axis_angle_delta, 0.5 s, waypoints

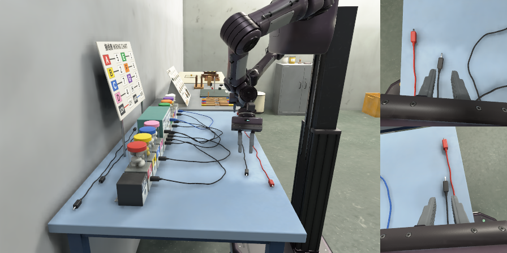R 220 -339 77, -3 -54 -84, -100 6 0, 28. L 260 261 81, 5 47 -88, 100 -10 0, 28. Base. Camera 407 1150 462, 6 -95 -31, -100 -6 0

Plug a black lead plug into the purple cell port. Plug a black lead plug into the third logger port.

right position: -0.4 -0.5 0.0; rotation: -0.40 0.01 -0.92 1.3; gripper: 2.7
left position: -0.4 0.0 0.0; rotation: 0.38 0.56 0.73 0.3
base: 0.0 0.0 0.0
